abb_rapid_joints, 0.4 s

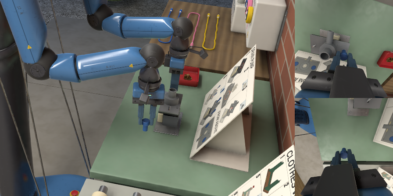R joints -17 6 99 0 -105 -90, 453 -105 972, 0 0 -100, 96 29 0, 24. L joints -10 10 93 0 -103 -163, 490 144 971, 0 0 -100, -13 99 0, 24. Torso joints 845. Base. Camera 684 -1128 1717, -19 82 -53, 96 27 8
T_ROB_R: MoveAbsJ [-16.7,5.6,99.0,-0.2,-104.5,-89.9], vmax, fine, tool0;
T_ROB_R: g_MoveTo 24.4;
T_ROB_L: MoveAbsJ [-9.9,10.0,93.2,-0.1,-103.4,-162.5], vmax, fine, tool0;
T_ROB_L: g_MoveTo 24.4;
Set_torso [845.0];
Set_base [0.0,0.0,0.0];

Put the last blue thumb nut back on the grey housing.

T_ROB_R: MoveAbsJ [-16.8,5.5,99.0,-0.2,-104.6,-89.9], vmax, fine, tool0;
T_ROB_R: g_MoveTo 0.2;
T_ROB_L: MoveAbsJ [-9.8,9.8,93.3,-0.1,-103.4,-167.9], vmax, fine, tool0;
T_ROB_L: g_MoveTo 16.5;
